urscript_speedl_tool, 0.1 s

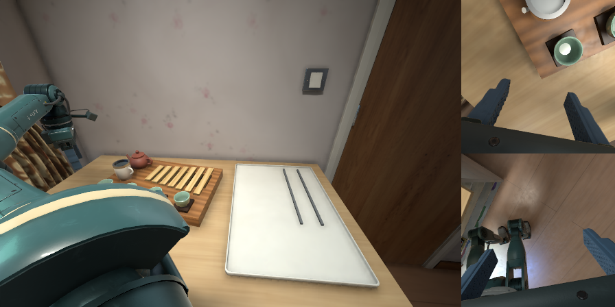R 456 154 -154, 0 100 0, 65 0 -76, 110. L -513 299 499, 0 100 1, 60 1 -80, 70. Base. Head 50 29. Camera 1269, 0 48 88, 100 0 0

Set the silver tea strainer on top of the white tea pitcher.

speedl(in_tool([0.000, 0.000, 0.000, 0.00, 0.00, 0.00]), a=5) # right
rq_move(0) # right
speedl(in_tool([-0.091, 0.007, -0.002, 0.00, 0.00, 0.00]), a=5) # left
rq_move(93) # left
set_base([0.000, 0.000, 0.00])
set_head([0.00, 0.00])
